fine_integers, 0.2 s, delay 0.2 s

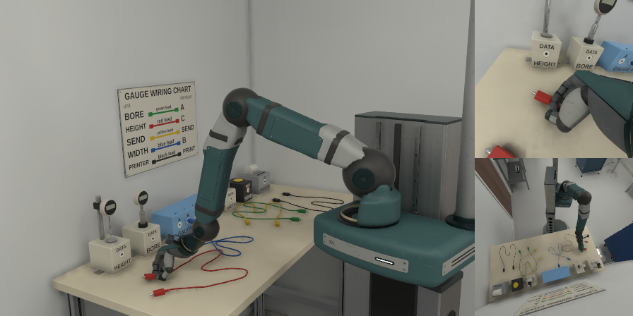R 313 -538 -5, 49 -10 -87, -20 -98 0, 0, tips 18 38 105, 19 52 106, 7 43 71. Base. Camera 931 569 626, -63 -74 -22, -76 65 -3
31317,-53789,-484,29729,-3048,7938,0,1784,3774,10453,1939,5197,10559,668,4327,7058,0,0,0

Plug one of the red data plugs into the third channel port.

31328,-53777,2526,29725,-3033,7955,0,1923,5090,9843,2187,4032,9942,673,4332,6567,0,-1,0
